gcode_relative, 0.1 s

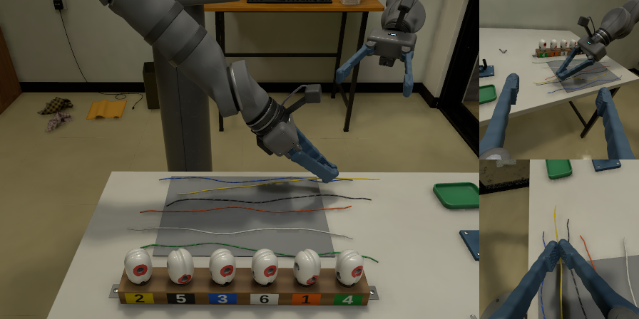R 573 183 49, 19 69 -70, 96 -27 0, 0. L 444 334 161, 68 -68 -27, -71 -71 0, 124. Camera 1130 -154 520, -79 23 -57, 28 96 0

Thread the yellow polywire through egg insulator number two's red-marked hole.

T1 G91 G1 X2.3 Y-0.1 Z3.8 A0.0 B0.1 C-1.5 S0.0
